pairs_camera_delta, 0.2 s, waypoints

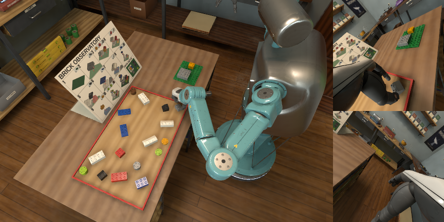R 352 -606 1224, -1 55 83, -83 -46 30, 96, tips 15 -12 123, 21 106 124, 4 106 125. L 62 -35 1027, -1 55 83, 56 69 -45, 25, tips 15 -19 124, 15 -75 125, 6 -43 74. Base. Camera 888, 1 -55 -83

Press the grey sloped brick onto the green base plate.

R: position x=+0 y=+0 z=+0 | L: position x=+1 y=+8 z=+12 rotation rx=+0.0 ry=-0.8 rz=-1.3 grip=-1 thumb thumb_x=+0 thumb_y=+0 thumb_z=+0 index index_x=+0 index_y=+0 index_z=+0 middle middle_x=+0 middle_y=+0 middle_z=-1
